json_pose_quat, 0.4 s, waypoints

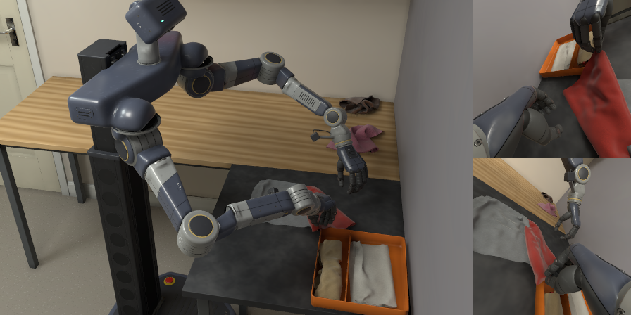R 544 -2 83, 10 18 -98, 26 94 20, 0, tips 14 38 124, 21 49 125, 4 49 125, -12 47 122, -28 49 109. L 607 205 78, -1 -7 -100, -71 71 -4, 32, tips 15 -24 124, 21 -70 125, 4 -70 126, -13 -70 122, -27 -72 109. Base. Camera 689 -1295 1129, -25 81 -54, 96 29 -1
{"right": {"position": [0.544, -0.002, 0.083], "rotation": [0.039, 0.137, 0.985, 0.098], "gripper": 0.000, "thumb": [0.014, 0.038, 0.124], "index": [0.021, 0.049, 0.125], "middle": [0.004, 0.049, 0.125], "ring": [-0.012, 0.047, 0.122], "little": [-0.028, 0.049, 0.109]}, "left": {"position": [0.607, 0.205, 0.078], "rotation": [0.017, 0.382, -0.923, 0.028], "gripper": 0.032, "thumb": [0.015, -0.024, 0.124], "index": [0.021, -0.070, 0.125], "middle": [0.004, -0.070, 0.126], "ring": [-0.013, -0.070, 0.122], "little": [-0.027, -0.072, 0.109]}, "base": [0.000, 0.000, 0.000]}

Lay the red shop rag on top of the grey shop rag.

{"right": {"position": [0.544, -0.003, 0.082], "rotation": [0.042, 0.140, 0.984, 0.099], "thumb": [0.016, 0.049, 0.121], "index": [0.020, 0.042, 0.123], "middle": [0.004, 0.047, 0.124], "ring": [-0.012, 0.048, 0.122]}, "left": {"position": [0.613, 0.146, 0.063], "rotation": [0.004, 0.158, -0.987, 0.019], "middle": [0.004, -0.070, 0.125], "ring": [-0.013, -0.069, 0.122]}}
